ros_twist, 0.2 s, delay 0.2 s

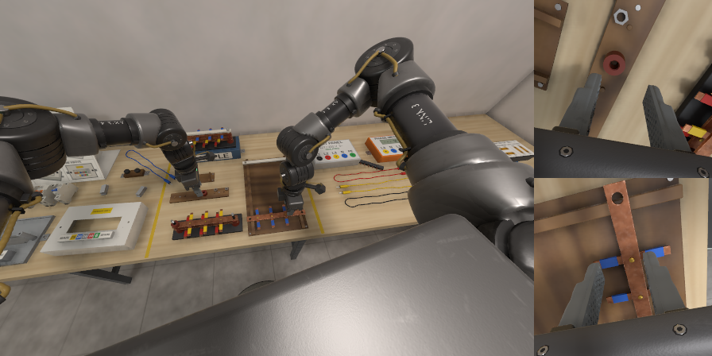R 386 -197 60, 0 0 -100, -98 19 0, 38. L 567 104 69, -1 0 -100, -100 0 1, 41. Base. Camera 121 -24 644, 57 -19 -80, -32 -95 0

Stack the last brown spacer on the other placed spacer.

right_twist: {linear: {x: 0.000, y: 0.000, z: 0.000}, angular: {x: 0.00, y: 0.00, z: 0.00}}
right_gripper: {position: 0.038}
left_twist: {linear: {x: 0.000, y: -0.005, z: -0.001}, angular: {x: 0.00, y: 0.00, z: 0.00}}
left_gripper: {position: 0.041}
cmd_vel: {linear: {x: 0.000, y: 0.000}, angular: {z: 0.00}}
